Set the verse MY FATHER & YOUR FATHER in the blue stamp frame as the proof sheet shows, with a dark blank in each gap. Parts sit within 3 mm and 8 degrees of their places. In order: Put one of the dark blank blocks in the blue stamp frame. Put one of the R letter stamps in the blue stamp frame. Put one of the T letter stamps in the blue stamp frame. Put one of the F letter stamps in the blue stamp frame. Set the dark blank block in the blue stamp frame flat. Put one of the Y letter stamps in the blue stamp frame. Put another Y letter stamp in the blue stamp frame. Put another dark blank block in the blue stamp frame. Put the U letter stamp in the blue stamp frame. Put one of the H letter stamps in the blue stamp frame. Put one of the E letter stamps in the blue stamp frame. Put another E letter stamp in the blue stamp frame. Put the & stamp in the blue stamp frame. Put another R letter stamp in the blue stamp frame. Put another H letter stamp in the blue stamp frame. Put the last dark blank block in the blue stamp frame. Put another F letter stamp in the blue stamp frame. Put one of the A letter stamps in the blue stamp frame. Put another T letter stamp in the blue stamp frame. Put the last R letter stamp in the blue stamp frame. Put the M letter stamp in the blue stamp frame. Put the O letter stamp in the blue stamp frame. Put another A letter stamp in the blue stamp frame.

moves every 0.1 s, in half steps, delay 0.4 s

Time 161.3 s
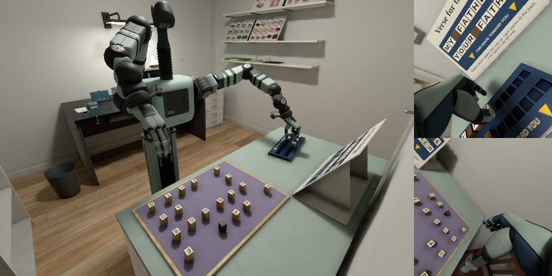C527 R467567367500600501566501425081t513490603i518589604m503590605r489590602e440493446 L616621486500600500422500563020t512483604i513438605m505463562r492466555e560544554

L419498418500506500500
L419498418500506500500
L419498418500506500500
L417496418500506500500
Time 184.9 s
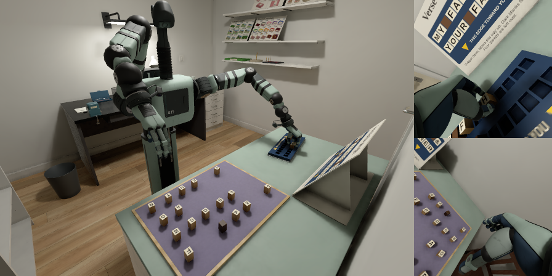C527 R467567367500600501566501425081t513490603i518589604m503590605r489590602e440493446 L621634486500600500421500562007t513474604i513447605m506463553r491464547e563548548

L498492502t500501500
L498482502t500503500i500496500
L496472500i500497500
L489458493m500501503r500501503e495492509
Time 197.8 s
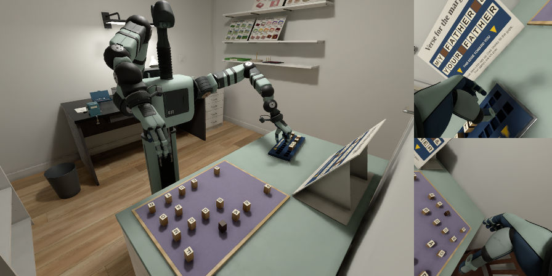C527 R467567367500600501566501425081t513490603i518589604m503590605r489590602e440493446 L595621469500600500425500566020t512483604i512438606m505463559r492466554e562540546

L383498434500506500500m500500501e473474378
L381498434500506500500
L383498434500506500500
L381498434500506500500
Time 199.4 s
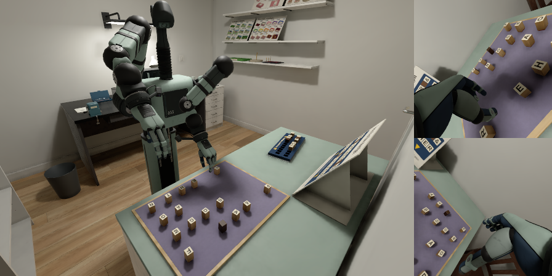C527 R467567366500600501566501425081t513490603i518589604m503590605r489590602e440493446 L497621414500600500439500579020t512483604i512438606m505464562r492466555e516527465

Le502502500
hold
hold
hold
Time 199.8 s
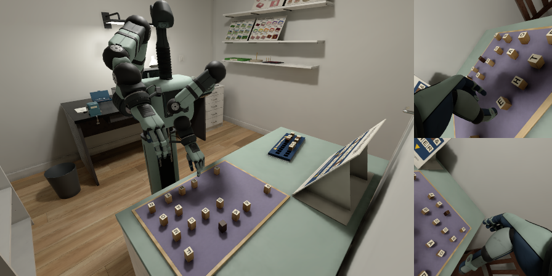C527 R467567366500600501566501425081t513490603i518589604m503590605r489590602e440493446 L487621409500600500440500580020t512483604i512438606m505464562r492466555e510532461

hold
L502500504
L504500504
hold
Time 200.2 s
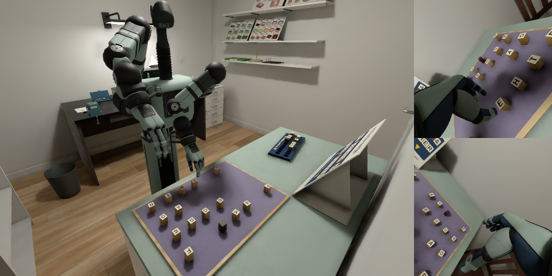C527 R467567366500600501566501425081t513490603i518589604m503590605r489590602e440493446 L487621409500600500440500580020t512483604i512438606m505464562r492466555e510532461

hold
L500500504
hold
L498504502500502500500
L496516502
L494530499500502500500t500499500i500502500
L494542499e506544485
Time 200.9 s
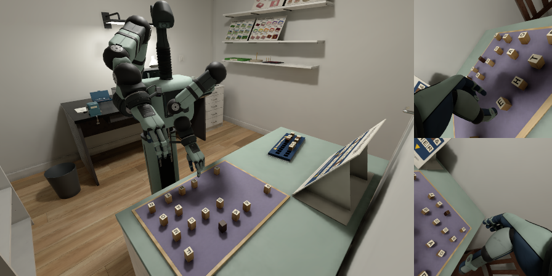C527 R467567366500600501566501425081t513490603i518589604m503590605r489590602e440493446 L487621409500600500440500580020t512483604i512438606m505464562r492466555e510532461

L496544500498502500500t500498500i500503500e512550485
L500538502t501496500i501505499e507540489
L500526502t501500500i500502500
L500514504500500500500t500498500i500504500
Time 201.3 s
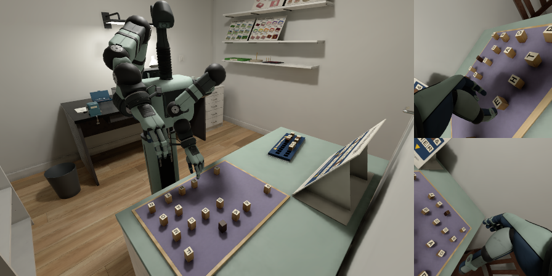C527 R467567366500600501566501425081t513490603i518589604m503590605r489590602e440493446 L487625409500600500441500581020t512483604i512438606m505464562r492466555e509534460

Lt500496500i500504500
Li500506500
Lt500496500
Lt500496500
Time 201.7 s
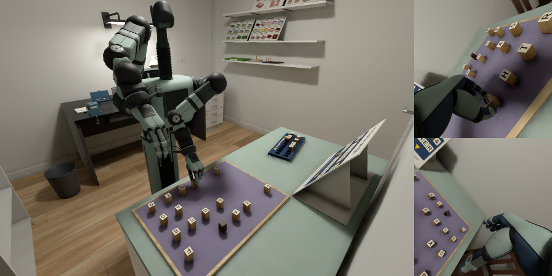C527 R467567366500600501566501425081t513490603i518589604m503590605r489590602e440493446 L486633408500600500442500581015t513480604i513442605m505464562r492466555e510542457

Lt500495499i501506498m500500499
L500494502t501489497i502512496m500500497r500500498
L500484502t501485495i502516494
L504470504t501484495m500500497r500500497
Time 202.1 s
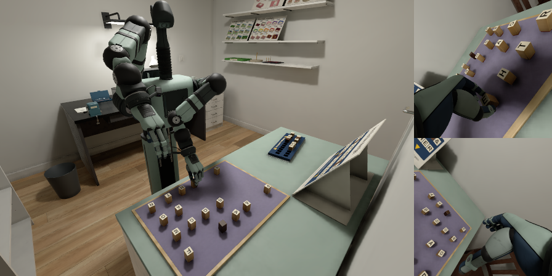C527 R467567366500600501566501425081t513490603i518589604m503590605r489590602e440493446 L486634409500600500442500581010t513477605i513446606m505464562r492466555e510543457

L509454507t501483495i503517494m500500497
L526444515500498500500t501484495r500500498
L555448528500496500500m500500497r500500498
L586460542500494500500t501485495i502515495r500500498e565450546
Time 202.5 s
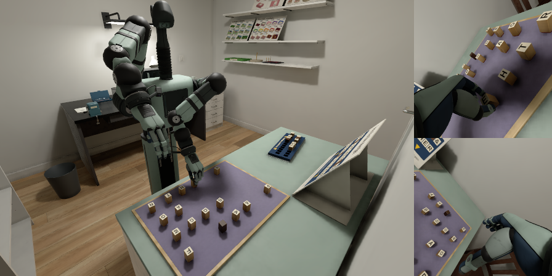C527 R467567366500600501566501425081t513490603i518589604m503590605r489590602e440493446 L486632408500600500442500581007t513475604i513448605m505463560r492466554e510542457

L607478552500494500500t501486495i502514495m500500497r500500498e578456557
L618490558500492502500t501487496i502513495r500500498
L622498562500492502500t501488497i502512496m500500498r500499498
L620500564502492500500i502513496m500499498
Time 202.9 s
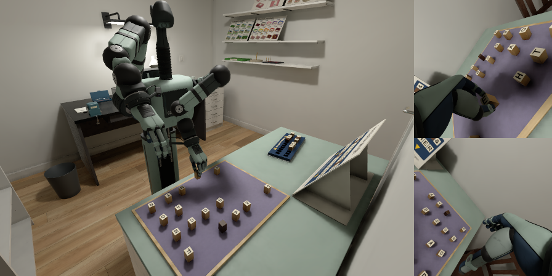C527 R467567366500600501566501425081t513490603i518589604m503590605r489590602e440493446 L492622411500600500441500580007t513475604i513448605m505463557r492466551e516534462

L617500566502492498500t501486496r500499499
L621498568500492500500r500499499e587508602
L619498570500492500500t501488497i502512496e586516616
L617500574500492500500t501489497i502511496r500499499
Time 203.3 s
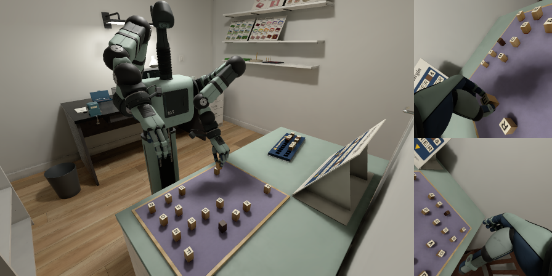C527 R467567366500600501566501425081t513490603i518589604m503590605r489590602e440493446 L516620422500600500436500577007t513476604i513448605m506463554r492466549e535527476

L614500575500492500500t501490497i502510497
L612498575500492500500t501491497i501509497
L608498577500492500500t501490497i501509497
L608500579500492500500t501489497i501511497e520540625
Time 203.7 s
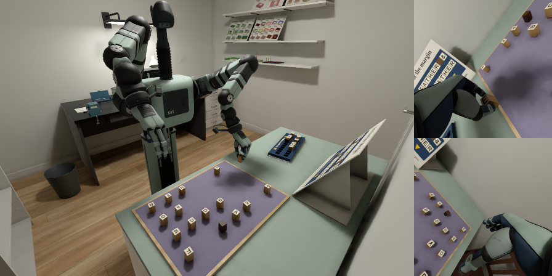C527 R467567366500600501566501425081t513490603i518589604m503590605r489590602e440493446 L542620436500600500432500573008t513476604i513448605m506462552r492465547e552528497

L608500581500492500500t501485496i502514495e509546616
L604500580500492500500t502484495e501546603
L598500575500492500500t502485496e494542586
L585504568502494498500t501487496i502513495
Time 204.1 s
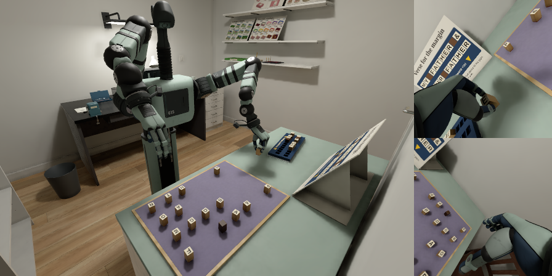C527 R467567366500600501566501425081t513490603i518589604m503590605r489590602e440493446 L566620452500600500428500569008t513476604i513448605m506462552r492464547e562533524

L566508554502496498500
L546516537500496500500t501488497i502512496
L524530519t501486496i502513496
L507538509t501485495i502514495
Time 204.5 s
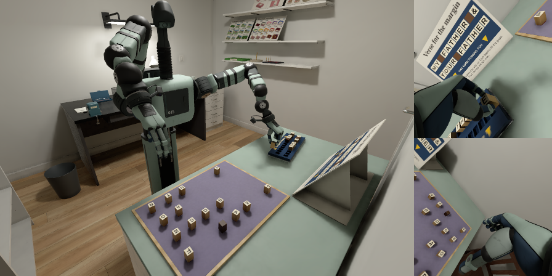C527 R467567367500600501566501425081t513490603i518589604m503590605r489590602e440493446 L589620469499600500424500565008t513476604i513448605m506462552r492464547e562542547

L500530502500500498500
L498516500t501487496i502513495
L496504500
hold
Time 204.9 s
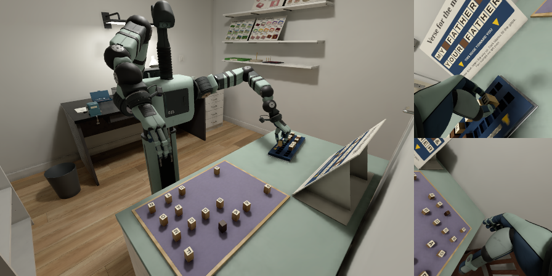C527 R467567367500600501566501425081t513490603i518589604m503590605r489590602e440493446 L600623477499600500422500563008t513476604i513448605m506462552r492464547e561547553

Lt502485495i503515494
Lt502484495i503516494
L498498500
hold
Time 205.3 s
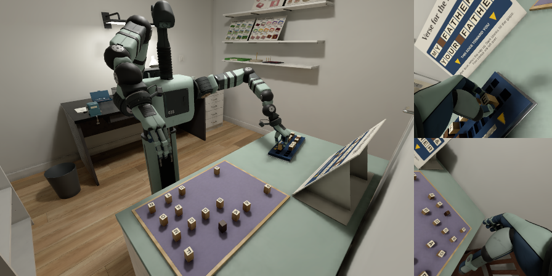C527 R467567366500600501566501425081t513490603i518589604m503590605r489590602e440493446 L600629477500600500422500563008t513475604i513448605m506462552r492464547e562548553

L496498498
L494498497
hold
hold
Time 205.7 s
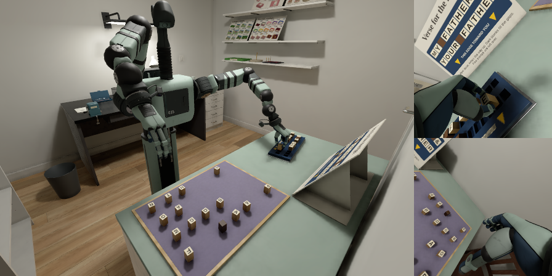C527 R467567367500600501566501425081t513490603i518589604m503590605r489590602e440493446 L600629477500600500422500563007t513475604i514448605m506462552r492464547e562548553

hold
hold
hold
hold
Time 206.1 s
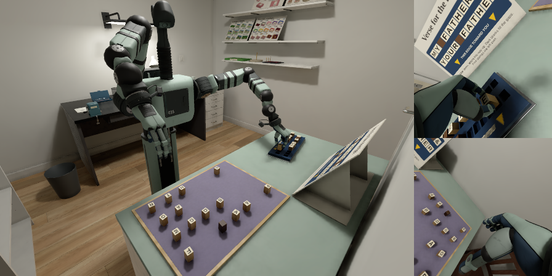C527 R467567367500600501566501425081t513490603i518589604m503590605r489590602e440493446 L600629477500600500422500563007t513475604i514448605m506462552r492464547e562548552

L498498502500496498500
L498502502500488496500
L498506502502486496500
L498508500
L498506500
L498506500
L498508502
L498508502
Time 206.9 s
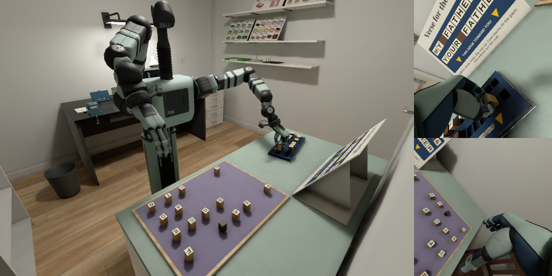C527 R467567367500600501566501425081t513490603i518589604m503590605r489590602e440493446 L600630477502600501418501558007t513475604i514448605m506462552r492464547e562548550

L498506500t503483494
L496508500
hold
L498502502
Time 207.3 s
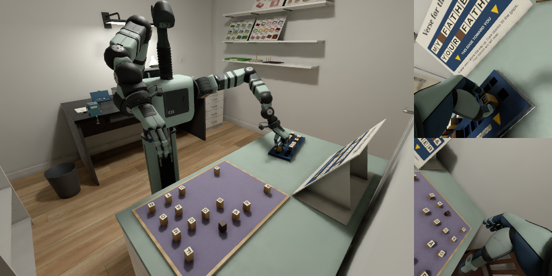C527 R467567367500600501566501425081t513490603i518589604m503590605r489590602e440493446 L600632477502600501418501557007t513475604i514448605m506462552r492464547e563548549

hold
hold
hold
Lt501492498i501508498
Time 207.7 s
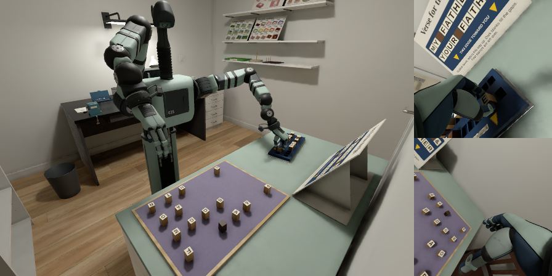C527 R467567367500600501566501425081t513490603i518589604m503590605r489590602e440493446 L600633477502600501418501557007t514475604i514448605m506462552r492464547e563548549

L498500500t500501500i500501500
Li500499500
hold
L496496502t500500499i500499500
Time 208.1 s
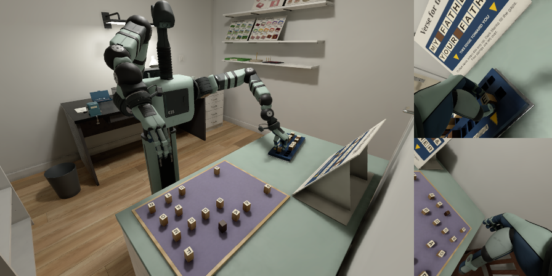C527 R467567367500600501566501425081t513490603i518589604m503590605r489590602e440493446 L600634477502600501418501557007t514475604i514448605m506462552r492464547e563548549

L496492500t500501500
L498482500t500504500i500496500
L496472500
L491460491t500502500m500501502r500501502
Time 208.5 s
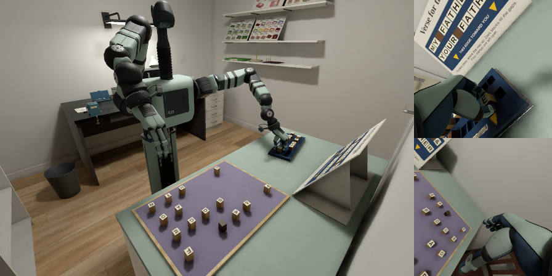C527 R467567367500600501566501425081t513490603i518589604m503590605r489590602e440493446 L600634477502600501418501557010t514477604i514446605m506462552r492464547e563548549

L482452478500502500500m500501506r500501504
L467454452500504500500t499503501i499496500m500501507r500501505
L452466430500506500500m500501506r500501505e507468436
L442480411500510500500m500500504r500501504e508468414
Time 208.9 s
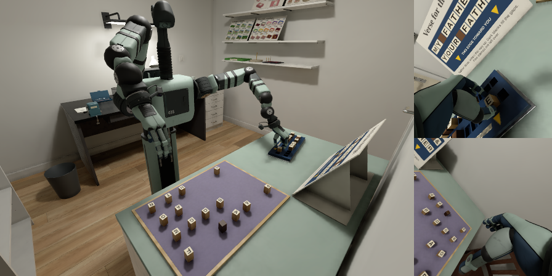C527 R468567367500600501566501425081t513490603i518589604m503590605r489590602e440493446 L600630477502600501418501557015t514480604i514442606m506462552r492464547e563548550

L438490404500510500500t500501500r500501503e505474402
L437494402500510500500
L434498404500510500500m500500501r500500501
L436498406500510500500
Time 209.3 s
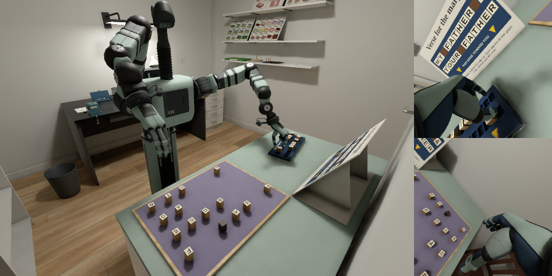C527 R467567367500600501566501425081t513490603i518589604m503590605r489590602e440493446 L594622468502600501419501559018t513482605i513439606m506464560r492466552e563542543

L436498406500510500500
L436498404498510500500
L437496402498510502500e472506408
L438498406500510502500e468512412
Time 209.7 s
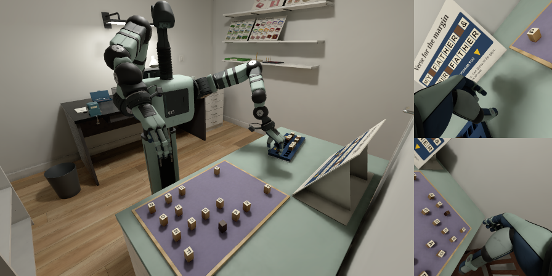C527 R467567366500600501566501425081t513490603i518589604m503590605r489590602e440493446 L579622445502600501425500566020t513483605i513438606m506464562r492466555e563536522

L436498406500510500500e460512411
L436498406498510500500
L436498404498510500500
L436498404500510500500
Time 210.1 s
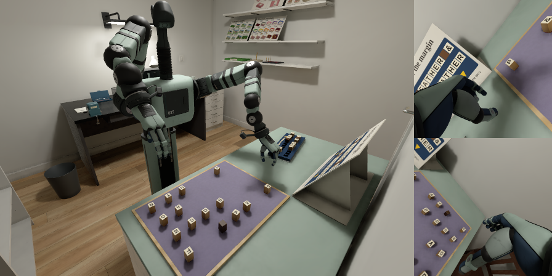C527 R467567366500600501566501425081t513490603i518589604m503590605r489590602e440493446 L566621424501600501430500571020t513483605i513438606m506464562r492466555e558535501

L438498404500510500500
L438498408498510500500
L441498413498508500500
L450498426498508500500
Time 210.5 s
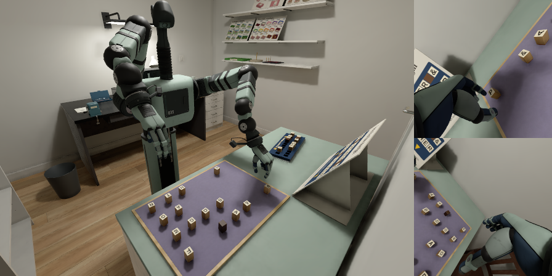C527 R467567366500600501566501425081t513490603i518589604m503590605r489590602e440493446 L553622404500600500435500576020t513483605i513438606m506464562r492466555e548537483

L460500443498506500500
L476500465498504500500
L488500483
L497498494
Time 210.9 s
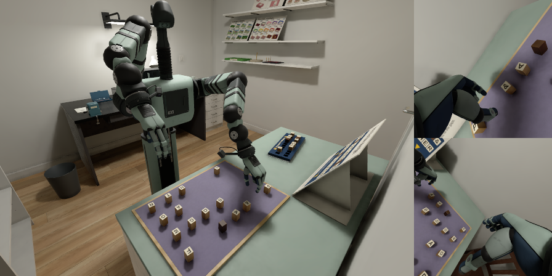C527 R467567366500600501566501425081t513490603i518589604m503590605r489590602e440493446 L541622386500600501440500580020t513483605i513438606m506464562r492466555e533542467

hold
hold
hold
hold
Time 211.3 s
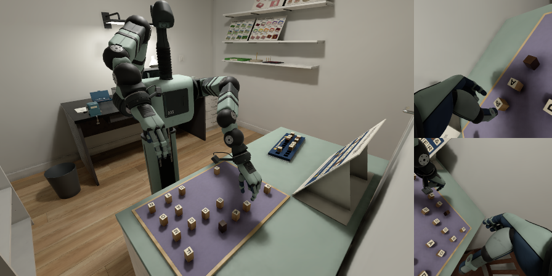C527 R467567366500600501566501425081t513490603i518589604m503590605r489590602e440493446 L535622377500600500442500582020t513483605i513438606m506464562r492466555e525547461

L501498506
L503498508
hold
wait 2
L500512502
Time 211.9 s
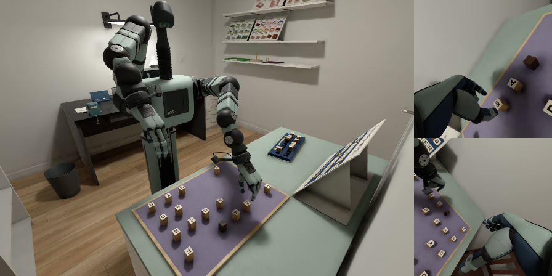C527 R467567366500600501566501425081t513490603i518589604m503590605r489590602e440493446 L535622377500600500442500582020t513483605i513438606m506464562r492466555e524547461

L500528502t500499500i500501500
L502540502
L502542502t500498500i500503500
L500538502t500496499i500504499
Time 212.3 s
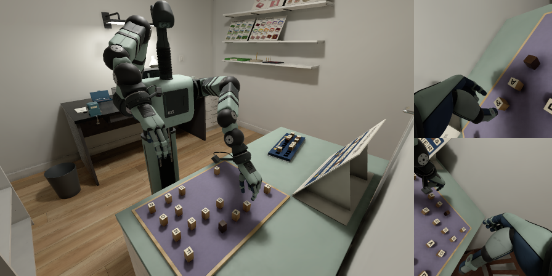C527 R467567366500600501566501425081t513490603i518589604m503590605r489590602e440493446 L536622377500600500442500582020t513483605i513438606m506464562r492466555e525546461

L500526504t500491498i501509498m500500498r500500499
L500514504t500497500i500503500m499500500r500500501
L500504502t500498501i500502501m500500501r500500501
Lt500499501i500502501
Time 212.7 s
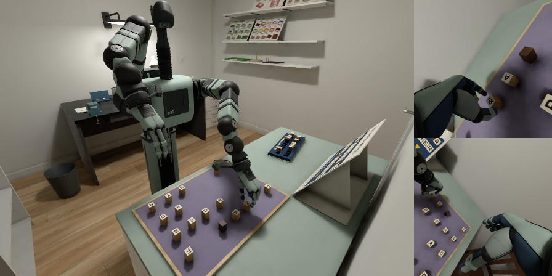C527 R467567366500600501566501425081t513490603i518589604m503590605r489590602e440493446 L536631377500600500442500582018t513482605i513440606m506464562r492466555e525551460

L500500504t500496500i500504500
Lt500496499i500505499r500500499
Lt500490497i501511497m500500498r500500498
L500496504t501484495i502516494m500500497r500500497
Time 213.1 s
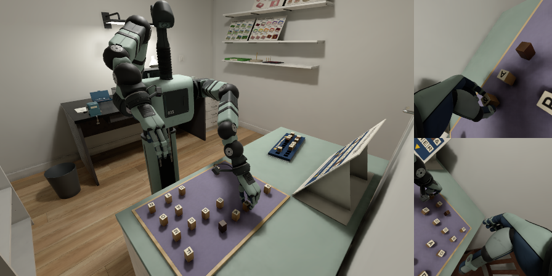C527 R467567366500600501566501425081t513490603i518589604m503590605r489590602e440493446 L536633377500600500442500582011t513477604i513444605m505464562r492466556e524554460

L500488504t502484495i503516494
L502474504t502483495i503517494m500500497r500500498
L505458509i503516494r500500498e509480505
L510444517500498500500m500500497r500500498e521470514
L528446539500496500500r500500498e539458529
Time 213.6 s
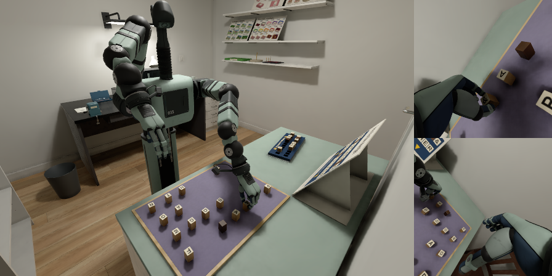C527 R467567366500600501566501425081t513490603i518589604m503590605r489590602e440493446 L536634377500600500442500582007t513475604i513447605m506464561r492466554e524554460

L545454561500494500500
L561470581500492502500t502485495i502515495m500500497r500500498
L567486588500492502500i502514495r500499498
L568496590502492500500
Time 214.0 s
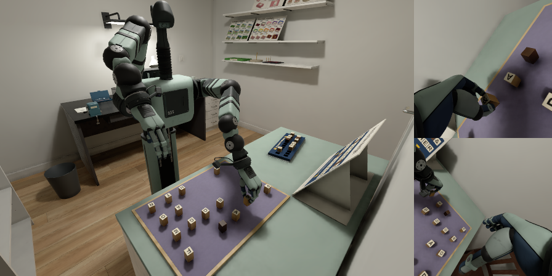C527 R467567366500600501566501425081t513490603i518589604m503590605r489590602e440493446 L537626378500600500442500581006t513475604i514448605m506464558r492466551e527549462

L566498590502492500500t501486495m500499499r500499498
L566498590500492500500t501487496m500499499e558490575
L568500590500492500500e554494578
L568500592500490500500t502485496m500499499r500499499e547496580
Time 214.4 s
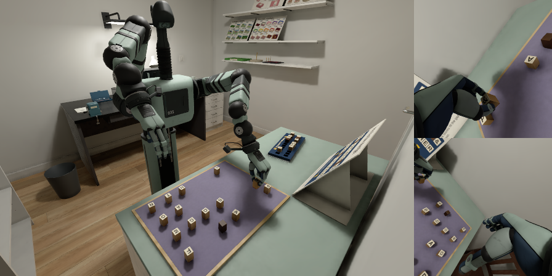C527 R467567366500600501566501425081t513490603i518589604m503590605r489590602e440493446 L548619393500600499438500578006t513474604i514447605m506464554r492466549e541539474

L568498592500490500500e541498581
L566498590502492500500e535502580
L566500590502492500500
L566500590500492500500
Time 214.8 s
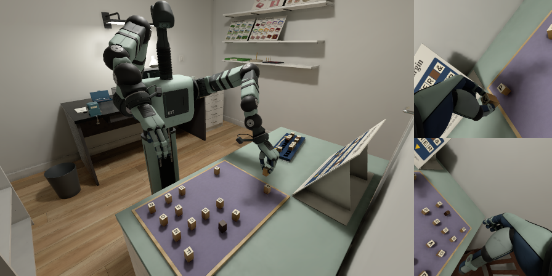C527 R467567366500600501566501425081t513490603i518589604m503590605r489590602e440493446 L563619412500600500433500575007t513475604i514447605m506463553r492465547e553536490

L566498590500492500500t502487496i501513496
L567498588500490500500t502488496i501512496
L567500588500490500500i501511496
L565502588500492500500t501489497
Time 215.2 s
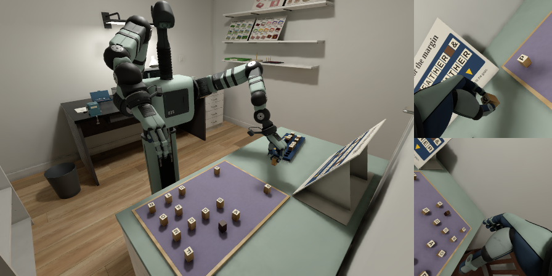C527 R467567366500600501566501425081t513490603i518589604m503590605r489590602e440493446 L577619431500600500429500570007t513475605i514447605m506462552r492464546e560536508

L559502581500492500500e504524571
L551506568t501486495i503515495
L538514553502494500500t501484495i503516495
L521528531t501483494
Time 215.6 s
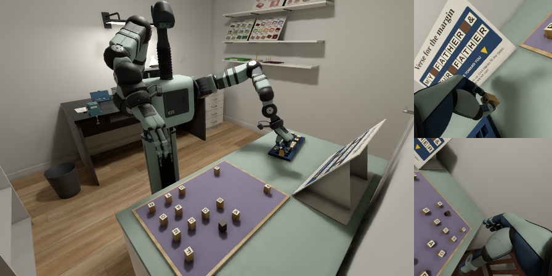C527 R467567367500600501566501425081t513490603i518589604m503590605r489590602e440493446 L592619449500600500424500565008t514475604i513447605m506462552r492464546e563537526

L507538511i502517494
L500534502t501484495i501516494
L498520500t501486496i501515495
L496508500t501487496i502514495
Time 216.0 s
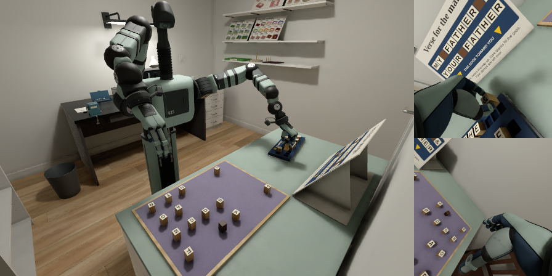C527 R467567367500600501566501425081t513490603i518589604m503590605r489590602e440493446 L603621464500600500421500561007t514474604i514447605m506462552r492464546e564542539

Li502513496
Lt501488496i502512496
hold
L498498500t501489497i502511497
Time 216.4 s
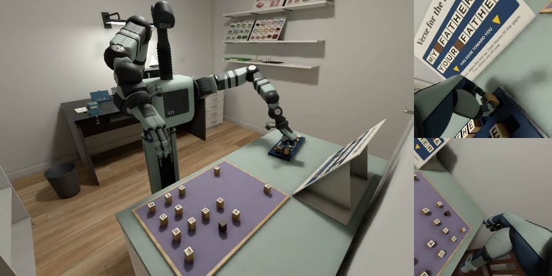C527 R468567366500600501566501425081t513490603i518589604m503590605r489590602e440493446 L605628465500600501421500561007t513474604i513447605m506462552r492464546e565544538

Lt501488496i502512496
L496498500
L494498497
Lt501486496i502514495
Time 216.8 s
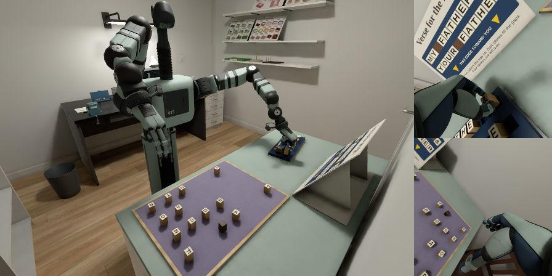C527 R467567367500600501566501425081t513490603i518589604m503590605r489590602e440493446 L605629465500600500421500561008t513475604i513447605m506462552r492464546e565545538

Lt501484495i502516494
Li503516494
hold
hold
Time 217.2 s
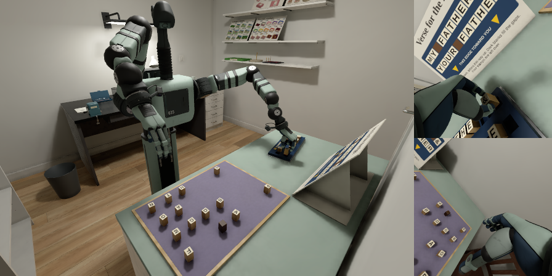C527 R467567367500600501566501425081t513490603i518589604m503590605r489590602e440493446 L604629465500600500421500561008t513475604i513447605m506462552r492464546e565545538

Lt502483494
hold
hold
L498498500500498500500
